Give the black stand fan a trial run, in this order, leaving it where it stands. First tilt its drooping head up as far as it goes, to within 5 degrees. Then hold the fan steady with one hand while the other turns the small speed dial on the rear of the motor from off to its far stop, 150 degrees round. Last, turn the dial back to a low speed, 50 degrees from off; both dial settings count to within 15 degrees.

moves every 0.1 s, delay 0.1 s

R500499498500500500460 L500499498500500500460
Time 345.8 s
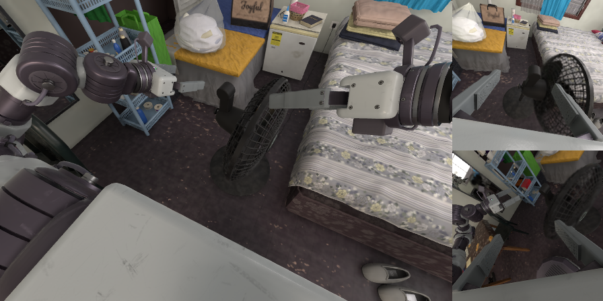C556 R525555316442558558582541540104e621531258 L467582374553547570579503438104e376570305

R502501500498501505460 L498499501499501501460
R505503503496502512460 L496499505498503503460
R508504507493504519460 L494503509495506504460
R510504509492505523460 L493508511492509503460
R511506511491505526460 L494514510490510499460
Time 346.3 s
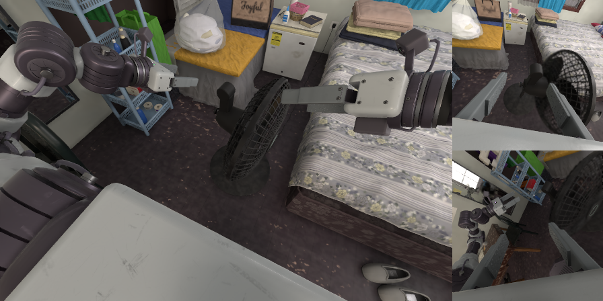C556 R527557319433548556571563532070e625544252 L465584377556554562573502432069e376567306

R513507512492505527468 L496518508490509495500
R515509513493505527500 L500524505490507492500
R516511513493505527500 L503527502490505490500
R516513514494505527500 L505528499491504488500
R516516514495506528500 L506529496492503487500
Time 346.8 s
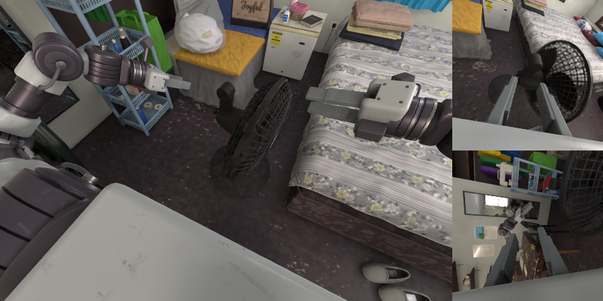C556 R535562326421521557535592516038e627569238 L465596380571554544563479425038e378577304

R516520512496506528500 L507530495492501487500
R515523510497506528500 L508530493492500487500
R513527508499506528500 L509530492493500488500
R510531505500506528500 L509530490493500488500
R507533500501506528500 L510529490493499488500
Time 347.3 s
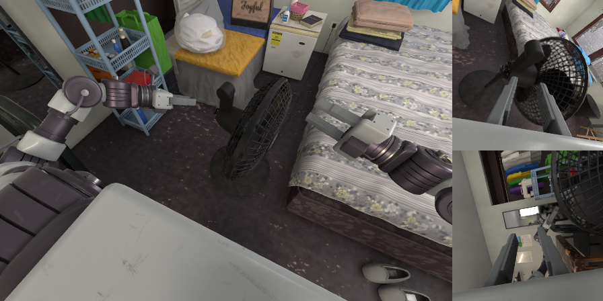C556 R542575332426485565488599510038e619593226 L469612377583542537554455429038e383593297

R503535495502507528500e465550478 L510529488493498488500
R498535489503508527500 L511528487494498488500
R493536484504509527500 L511527487494498489500
R488534479505511527500 L512527485494497489500
R484532474505512526500 L513526485494497489500
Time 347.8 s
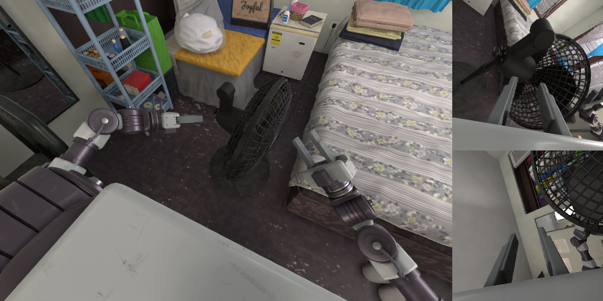C556 R541594326452451573446582520038e597619213 L475627371589528535545437437038e390607288

R479528469505513525500 L514526484494497490500
R475523465506515524500 L513523485494497490500
R474518464505515522500 L512521486494497491500e518520482
R476513467504514518500 L509517488496497493500
R484508477503510512500 L506510492498498496500
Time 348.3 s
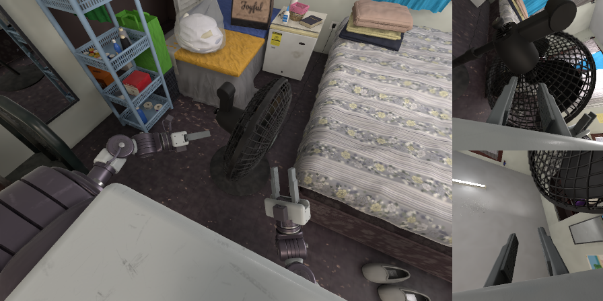C556 R530606310494434575427554542038e560632197 L481639365591517538536424446038e399618278

R492502489502505506500 L503504496
hold
hold
hold
L500499499
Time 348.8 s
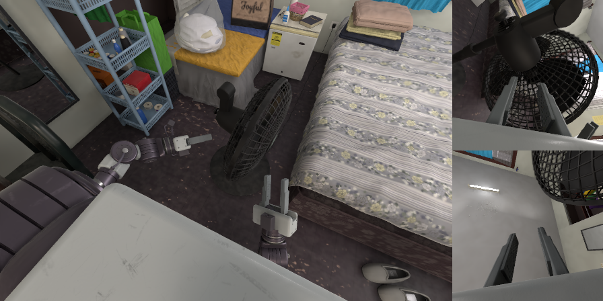C556 R528607307501433574426550546038e553633196 L482640364591516538536423447038e400618277

hold
hold
R501499498
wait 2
R500499499
hold
R500500499
R500503499 L501502499
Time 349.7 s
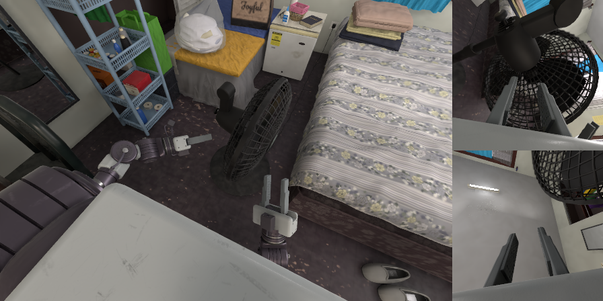C556 R528606307500433574426550546038e553633196 L482641364591516538536423447038e400618277

R501507499e500508502 L501507499e501508501
R501513499e500515501 L500513499e500515501
R500519499e500521501 L500518499e500521501
R500523499e499522501 L500522499e500522501
R500527499e498523502 L501526499e501523501
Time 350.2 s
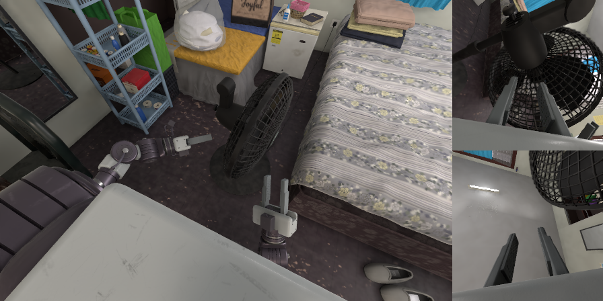C556 R528607307500433574426549546038e553633196 L482641364591516538536423447038e400619277

R501526499e498523501 L501526499e501523501
R501522499e499522501 L501522499e501522501
R500520498e499522501 L500521499e500521501
R500519498e500522501 L500519499e500521501
R500521499e500522501 L500520499e500522501
